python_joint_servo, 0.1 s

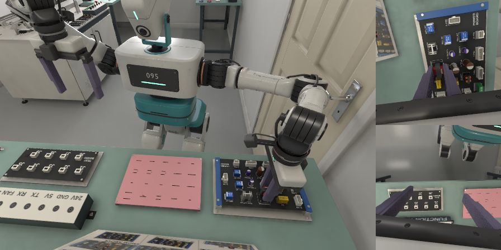R joints 155 36 -114 101 -38 100 -122, 334 -165 241, 0 0 -100, 0 100 0, 128. L joints 109 71 -91 92 -83 107 -58, 436 441 68, 0 0 -100, -98 -18 0, 24. Torso joints 196. Base. Camera 753 302 583, -70 -19 -69, -25 97 -1
right.servo_j([2.699, 0.626, -1.986, 1.761, -0.661, 1.739, -2.124])
right.gripper.move(0.128)
left.servo_j([1.896, 1.245, -1.584, 1.605, -1.451, 1.861, -1.015])
left.gripper.move(0.024)
torso.move(0.196)
base.move(0.000, 0.000, 0.000)

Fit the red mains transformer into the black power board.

left.servo_j([1.884, 1.252, -1.586, 1.615, -1.456, 1.845, -1.013])
left.gripper.move(0.014)
